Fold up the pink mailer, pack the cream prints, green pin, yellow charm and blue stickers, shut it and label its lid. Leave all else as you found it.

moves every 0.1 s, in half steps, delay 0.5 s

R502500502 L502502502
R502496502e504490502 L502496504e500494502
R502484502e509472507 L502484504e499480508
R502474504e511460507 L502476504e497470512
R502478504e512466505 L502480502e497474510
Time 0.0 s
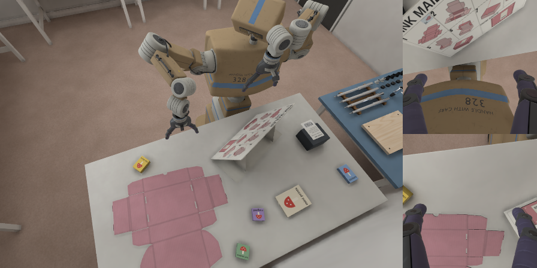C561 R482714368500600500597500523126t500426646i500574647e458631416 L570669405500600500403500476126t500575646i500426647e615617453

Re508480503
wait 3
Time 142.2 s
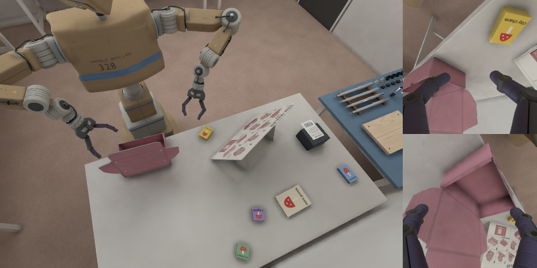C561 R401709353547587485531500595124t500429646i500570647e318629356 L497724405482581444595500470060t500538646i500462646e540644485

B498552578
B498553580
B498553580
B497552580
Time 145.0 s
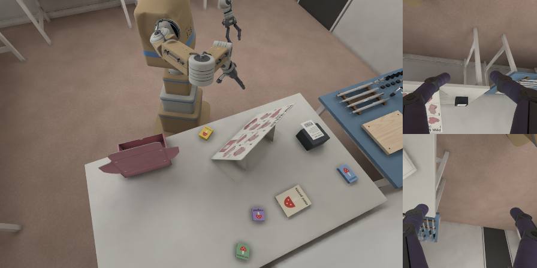C561 R555709453539587530438500579124t500429646i500570647e507629385 L566724560536581453578500562060t500538646i500462646e524644641

B548473530
B546473529
B546473529
B546473529
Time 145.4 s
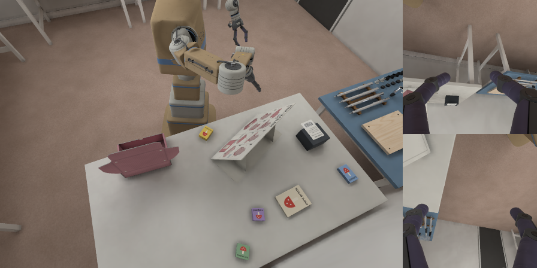C561 R576709448537587533432500574124t500429646i500570647e533629376 L578724556540581456573500568060t500538646i500462646e530644633

B544475528
B541476526
B538477525
B535479523
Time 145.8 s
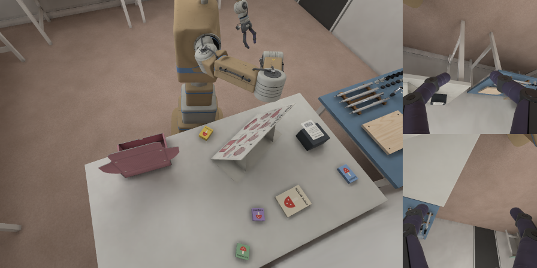C561 R601709444534587537426500567124t500429646i500570647e565629369 L594724552544581460567500574060t500538646i500462646e539644624

B533481521
B528483518
B523486515
B518489511
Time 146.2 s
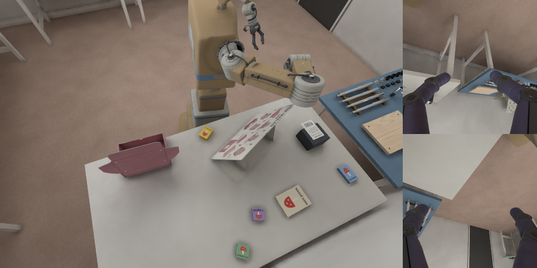C561 R625709443530587539420500561124t500429646i500570647e595629365 L608724549547581464560500580060t500538646i500462646e547644617

B514492509
B509495506
hold
hold
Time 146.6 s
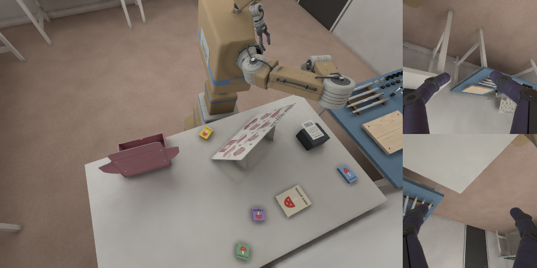C561 R642709443528587541417500555124t500429646i500570647e617629363 L619724548549581467555500584060t500538646i500462646e553644612

hold
hold
hold
hold
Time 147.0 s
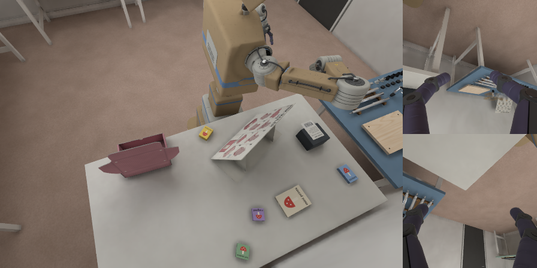C561 R650709443527587542415500553124t500429646i500570647e627629363 L623724548550581469553500585060t500538646i500462646e556644610

R498506476500502500500
R498512448500504502500
R498518424500506504500
R497522411500506504500
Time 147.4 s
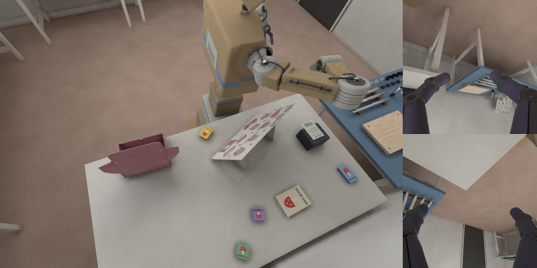C561 R650709443527587542415500553124t500429646i500570647e628629363 L623724548550581469553500585060t500538646i500462646e557644610

R494524403498508504500
R492522401498508504500
R488522399498508504500
R486522403496510504500
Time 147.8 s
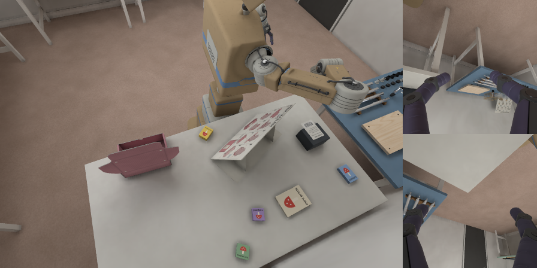C561 R650710438527587542416500554125t500429646i500570647e624631358 L623724548550581469553500585060t500538646i500462646e557644610

R484522402496510504500
R480522402496510504500
R476522404496512504500
R476520404496512504500e423540486
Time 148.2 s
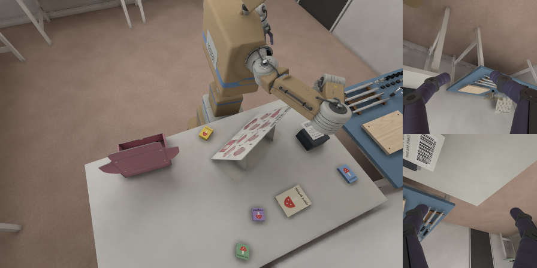C561 R649714417526588540419498559125t500429646i500570647e608639342 L623724548550581469553500585060t500538646i500462646e557644610

R472520401494512504500e430540492
R472520405494510504500e436520495
R470520403494512504500e438504497
R468518403494512504500e448492498
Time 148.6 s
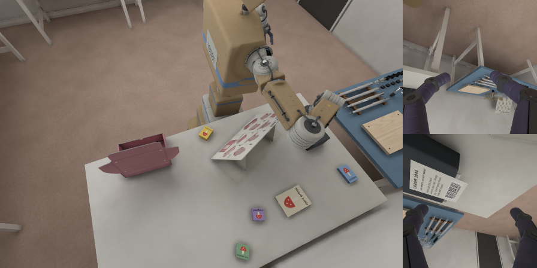C561 R645719396526590536423496564125t500429646i500570647e589648333 L623724548550581469553500585060t500538646i500462646e557644610

R468516405494512504500e450480500
R468518405494512504500
R468518405494510502500
R467518409494510502500
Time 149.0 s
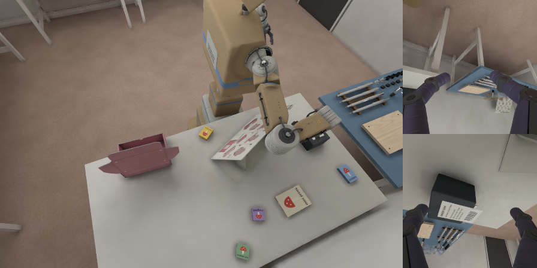C561 R639723374526591532429496570125t500429646i500570647e572655331 L623724548550581469553500585060t500538646i500462646e557644610

R480510446496508502500
hold
R500502500
hold
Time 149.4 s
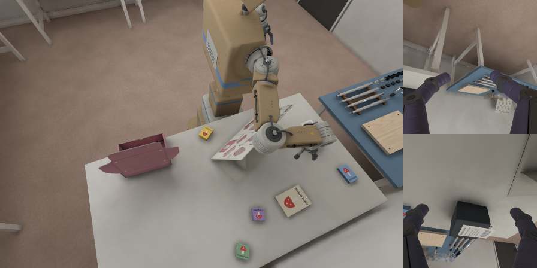C561 R632727353526593526436497577125t500429646i500570647e561653331 L623724548550581469553500585060t500538646i500462646e557644610

hold
hold
hold
R500500502
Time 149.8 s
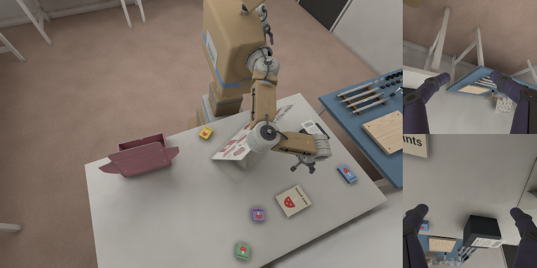C561 R627729341527594523440497580125t500429646i500570647e557652331 L623724548550581469553500585060t500538646i500462646e557644610

hold
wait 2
R494508475498502500500
R486514445498506502500
R478522420498510504500e502500500
